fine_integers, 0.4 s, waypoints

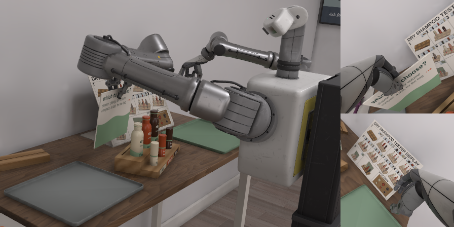R 648 -454 1051, 0 1 -100, 97 26 0, 38, tips 14 23 134, 25 77 135, 7 78 135, -11 43 71. L 654 31 1089, 14 8 -99, -98 -16 -16, 0, tips 17 -42 134, 25 -57 135, 6 -56 134, -11 -47 61. Base. Camera -375 1241 1497, 53 -80 -28, -82 -57 7
64790,-45373,105126,-19116,-24867,-50,3817,1412,2339,13395,2547,7748,13542,694,7803,13545,-1054,4337,7117,65443,3096,108868,-22736,19312,-843,0,1705,-4153,13416,2489,-5693,13528,636,-5647,13447,-1059,-4654,6052,0,0,0

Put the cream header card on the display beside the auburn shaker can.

64773,-45376,105083,-19117,-24866,-57,3831,1363,2354,13392,2544,7743,13544,694,7797,13548,-1057,4361,7113,61057,-2552,109216,-23480,18083,-580,0,1606,-5655,12816,2360,-4791,13188,570,-5078,13171,-1058,-4662,6053,-6,-3,-3
